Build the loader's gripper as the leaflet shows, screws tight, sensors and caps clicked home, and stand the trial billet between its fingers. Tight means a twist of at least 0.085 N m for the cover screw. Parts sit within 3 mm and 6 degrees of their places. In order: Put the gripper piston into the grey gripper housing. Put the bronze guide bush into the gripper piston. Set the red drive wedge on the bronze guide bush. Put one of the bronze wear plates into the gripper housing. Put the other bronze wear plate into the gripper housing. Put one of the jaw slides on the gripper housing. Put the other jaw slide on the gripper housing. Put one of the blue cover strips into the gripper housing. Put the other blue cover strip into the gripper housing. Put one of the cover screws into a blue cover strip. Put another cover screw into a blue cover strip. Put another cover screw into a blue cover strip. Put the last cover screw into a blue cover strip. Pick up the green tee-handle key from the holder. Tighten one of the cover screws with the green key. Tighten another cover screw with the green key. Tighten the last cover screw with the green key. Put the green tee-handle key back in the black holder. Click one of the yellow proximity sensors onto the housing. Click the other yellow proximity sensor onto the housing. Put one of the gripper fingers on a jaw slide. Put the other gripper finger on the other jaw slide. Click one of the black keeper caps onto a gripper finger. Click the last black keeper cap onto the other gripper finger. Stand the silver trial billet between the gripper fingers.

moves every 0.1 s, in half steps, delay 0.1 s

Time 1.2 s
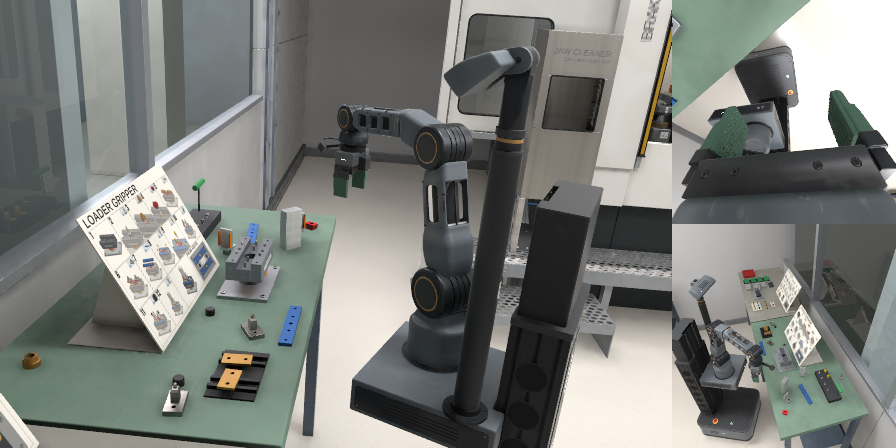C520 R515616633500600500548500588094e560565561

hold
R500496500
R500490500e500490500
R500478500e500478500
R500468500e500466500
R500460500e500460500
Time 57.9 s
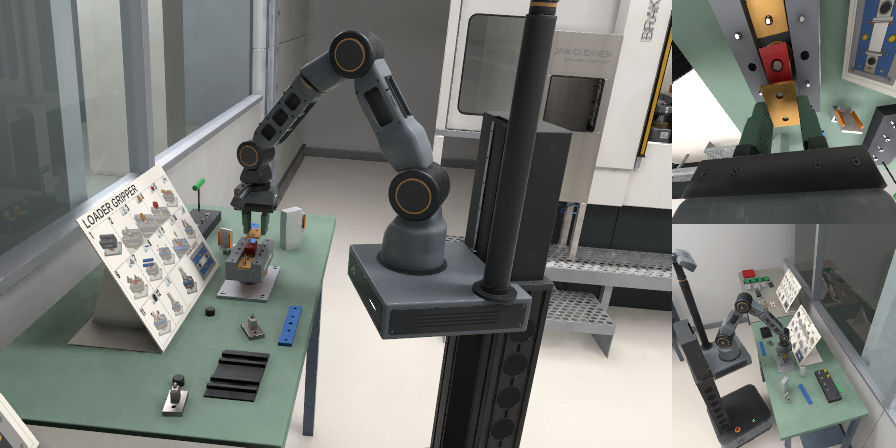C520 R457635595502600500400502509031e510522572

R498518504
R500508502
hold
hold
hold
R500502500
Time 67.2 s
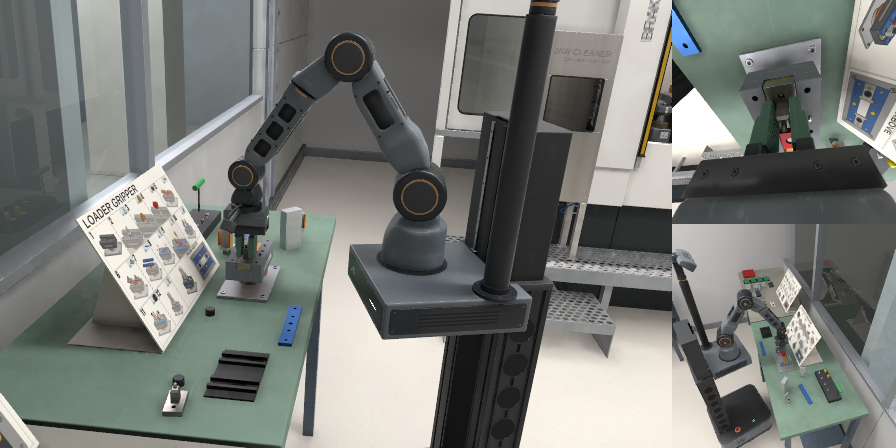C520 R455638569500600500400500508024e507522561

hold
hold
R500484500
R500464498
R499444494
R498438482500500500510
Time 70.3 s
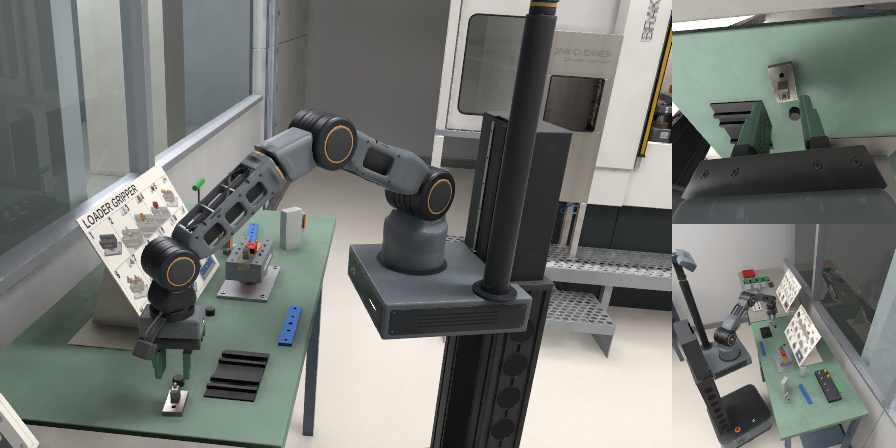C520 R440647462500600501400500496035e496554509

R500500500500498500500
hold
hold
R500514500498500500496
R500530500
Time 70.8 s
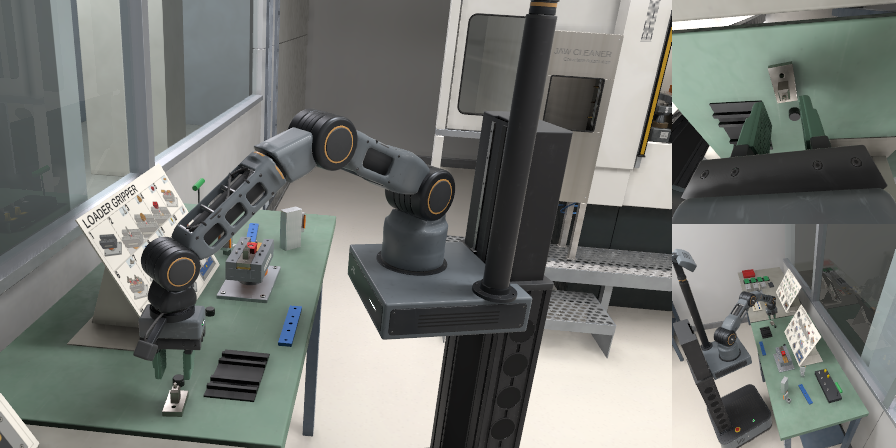C520 R440648462500600500400500496035e496555509

R500542500500502500500
R500544498
R500534500
R500522500
R500512500
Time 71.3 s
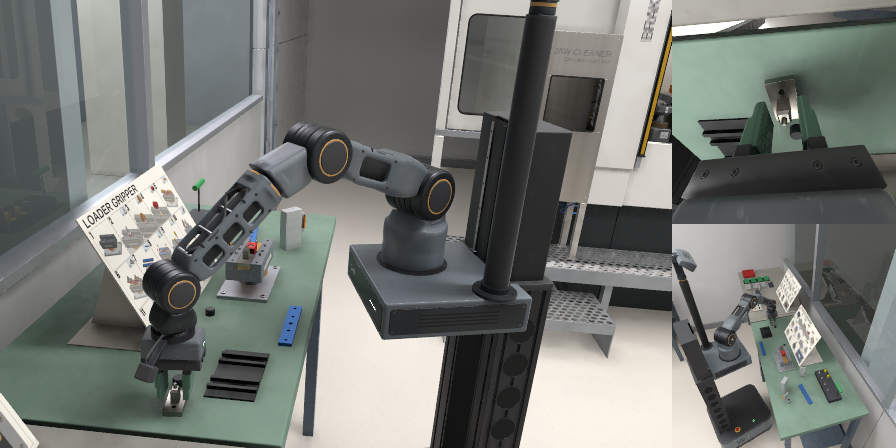C520 R440657462500600500400500496031e494560507

hold
hold
R500498502500500500476
hold
R500500500
hold
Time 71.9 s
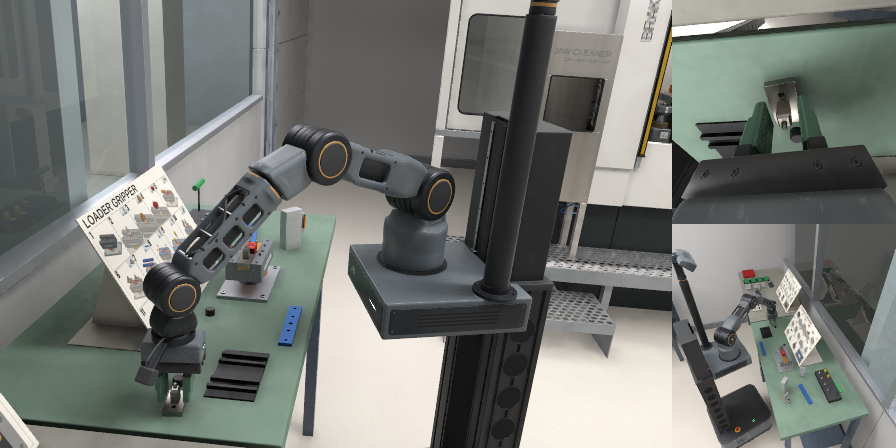C520 R440658462500600500400500496028e494561507

hold
hold
hold
hold
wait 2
R500482500
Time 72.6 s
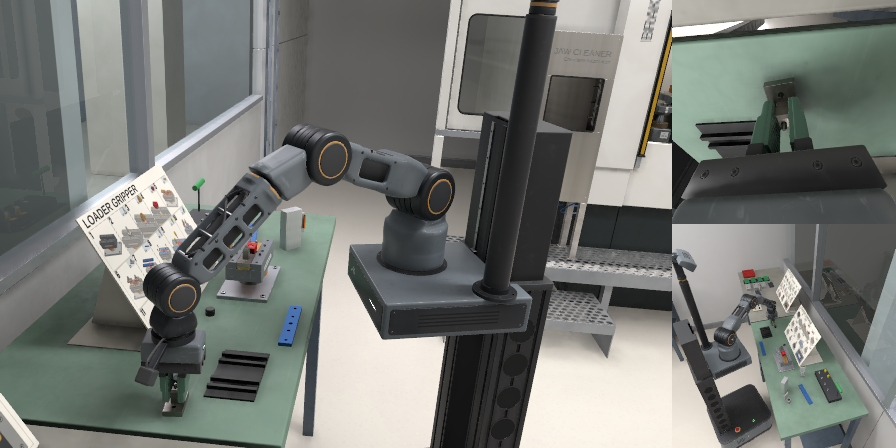C520 R440658461500600500400500496014e494561507

R500458500
R500428500
R501406506
R502392522500502500500
R504394544
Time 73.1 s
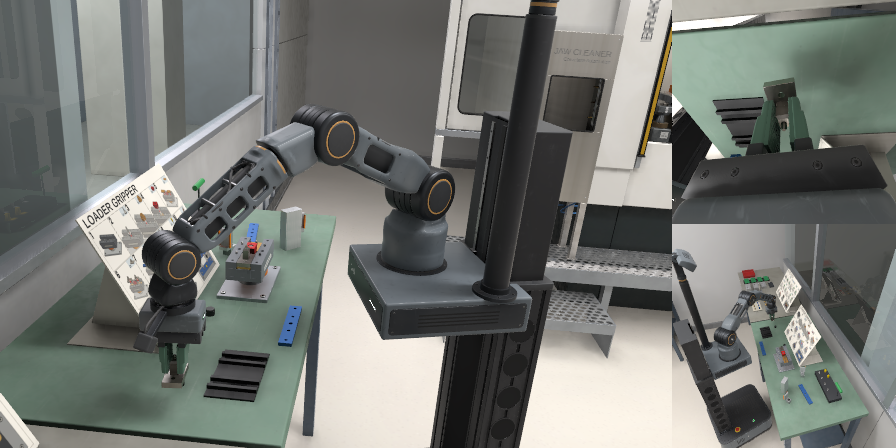C520 R440638463500600500400500497014e498548512

R508412574500502500500
R511434599500504500500
R512456615
R513474623502502498500
R513490623502502498500
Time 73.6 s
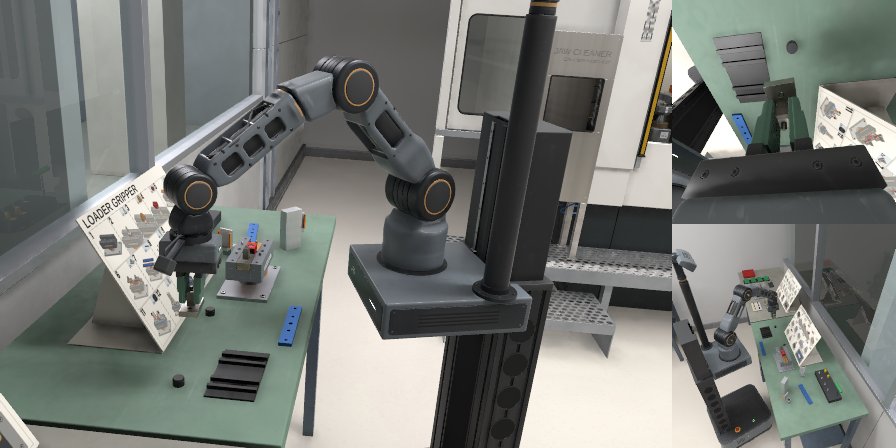C520 R443622490500600499400500499014e506529528

R513496623500504500500
R513498623
R515500625502502500500
R513500625502502500500
R513500625502502500500
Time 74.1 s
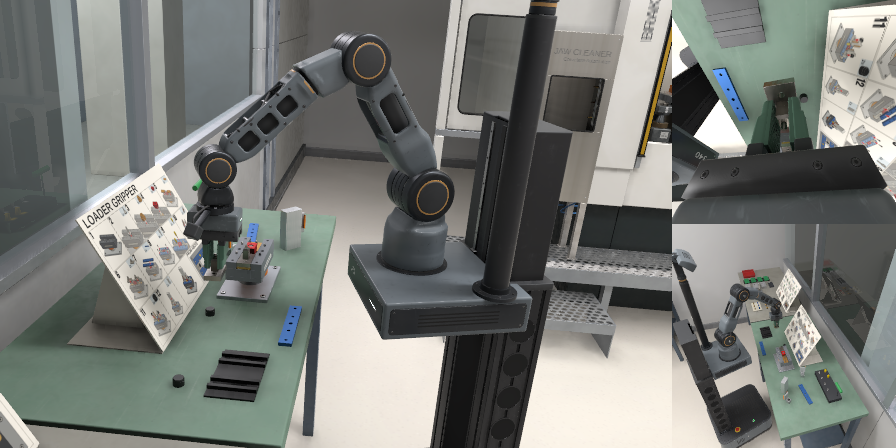C520 R448621523500600499400500502014e512520544

R513500625502504500500
R513500625
R513500625500502500500
R513500625500502500500
R513502625502502500500
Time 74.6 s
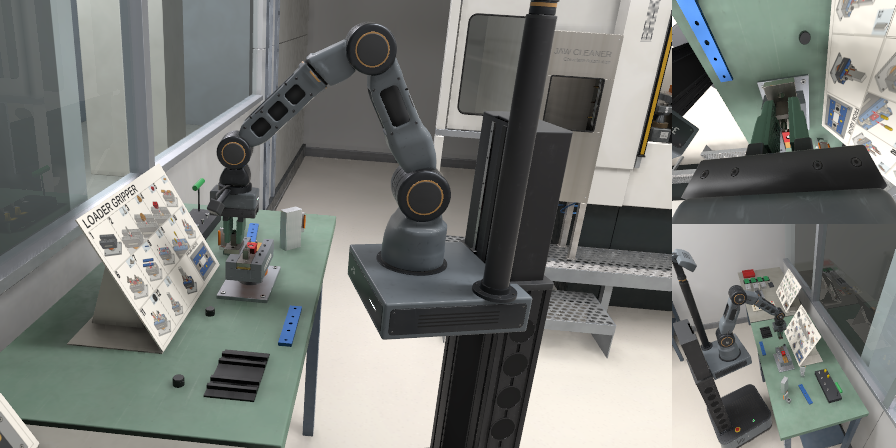C520 R452621556500600499400500505014e517517556

R513502625502504500500
R513506623
R513514621502502500500
R509532604502502500500
R507548580
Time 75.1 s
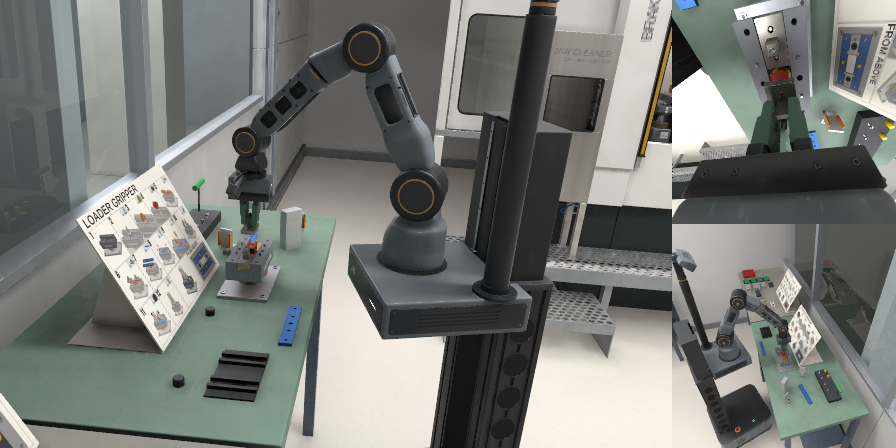C520 R455625588500600499400500507014e515518567

R504546548
R502534520
R501520506
R500510502
hold
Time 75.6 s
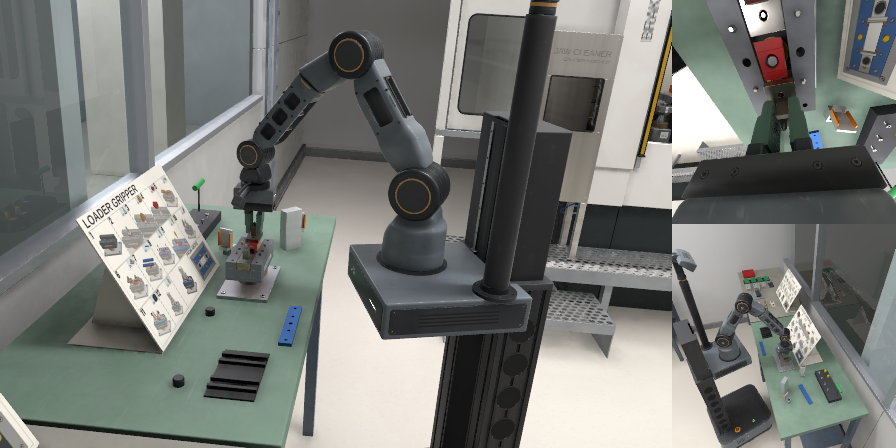C520 R456633594500600500400500507014e511522572

R500500500
hold
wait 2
R502502500
R504504500
R504508500
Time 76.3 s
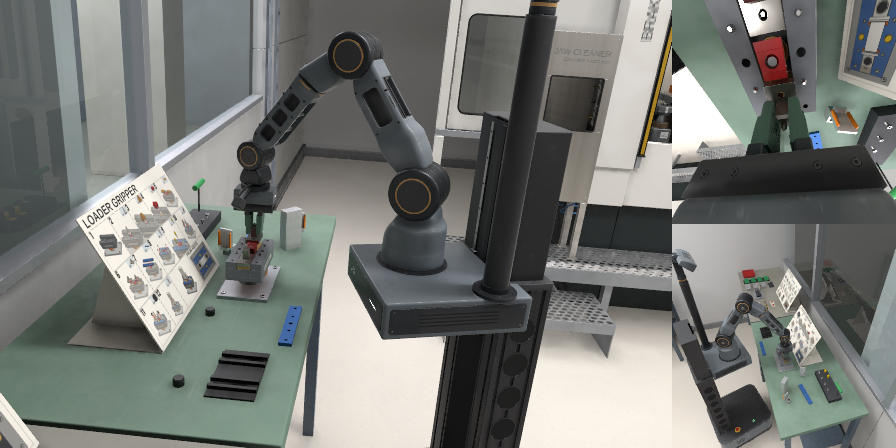C520 R456634594500600500400500507014e510522572

R502508500
R500510500
R500510500
R500508500
R500508500
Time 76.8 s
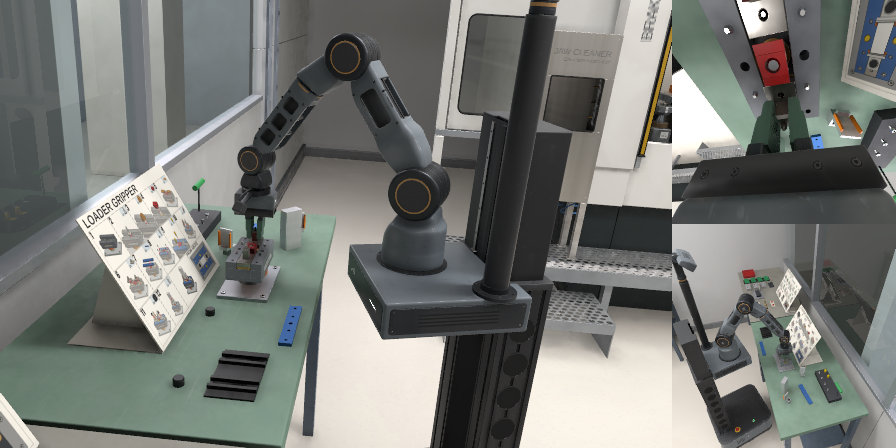C520 R457637594500600500400500507014e509523572

R500508500
R500508500500500500511
R500506500
hold
hold
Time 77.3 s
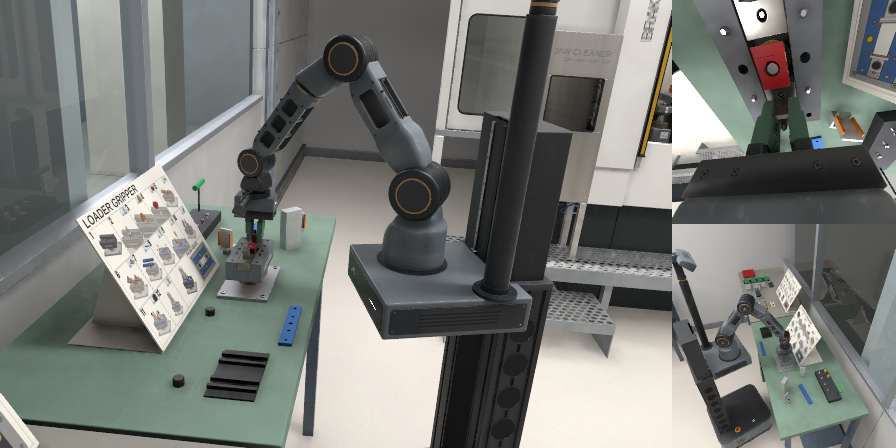C520 R457638594500600500400500507018e508524573

hold
hold
hold
hold
R500482500
R500464498
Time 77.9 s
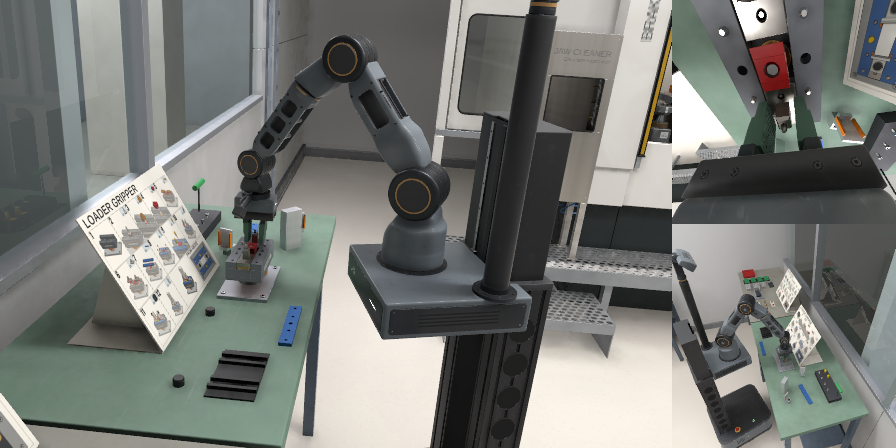C520 R457637594500600500400500507025e508523573

R502444496
R509440489500500500515
R531468459
R552506427
R563530412
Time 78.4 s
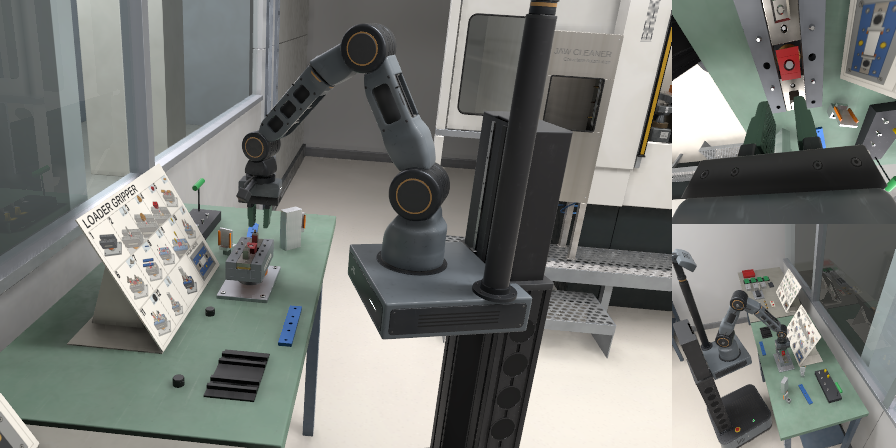C520 R463628585500600500400500507032e518517566

R564536410
R564538410
R564540408500500498500
R558544409
R549550413
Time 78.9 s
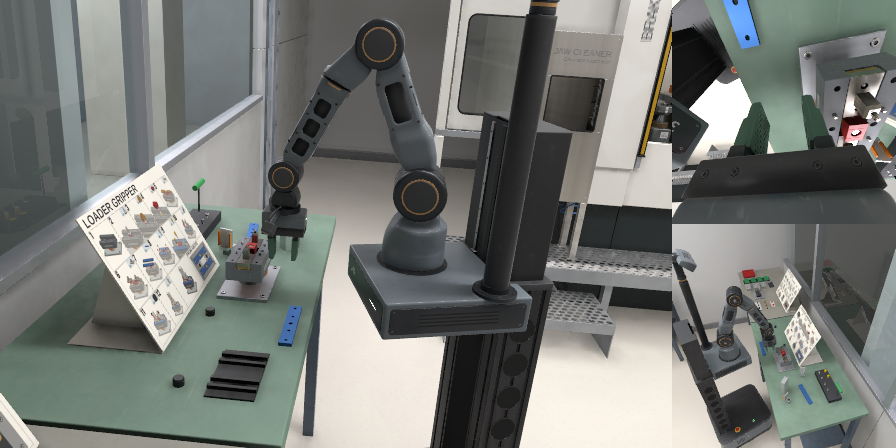C520 R479639560500600501400500507040e521515557

R531566443
R518576476
R510562495
R506536499
R504518500
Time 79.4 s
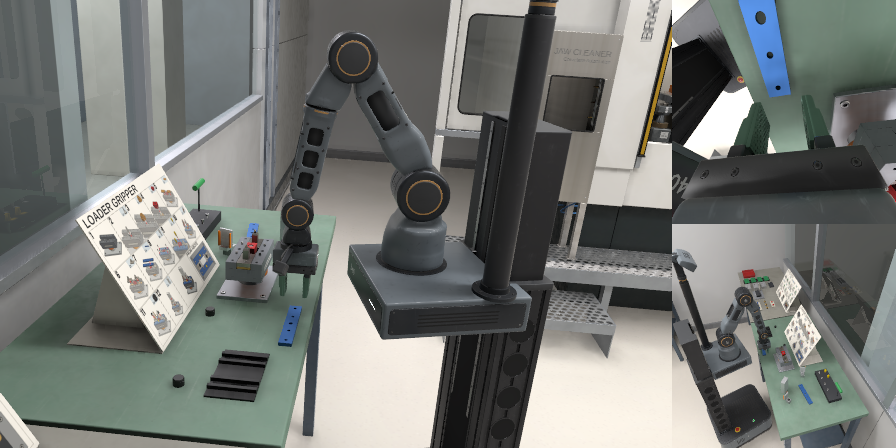C520 R485655553500600500400500507040e507522553

R502508500
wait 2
R500500500
hold
R500502500
R502510498500502500500
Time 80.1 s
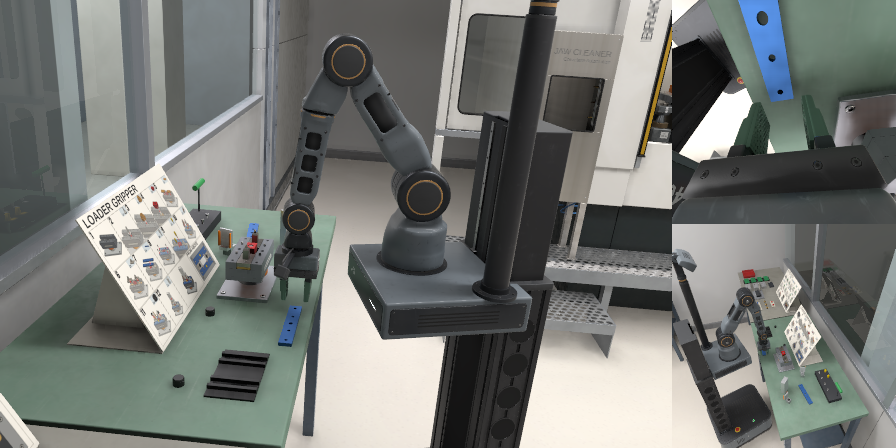C520 R485656553500600500400500507040e505523553

R502518496
R502522496
R502524498
R502520500
R500514500
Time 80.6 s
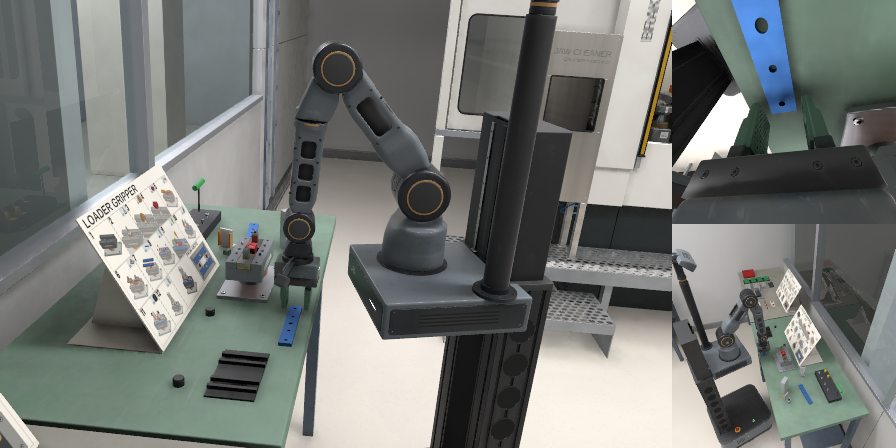C520 R486661552500600500400500508040e500528552

R500508500
hold
hold
R500500500500500502476
hold
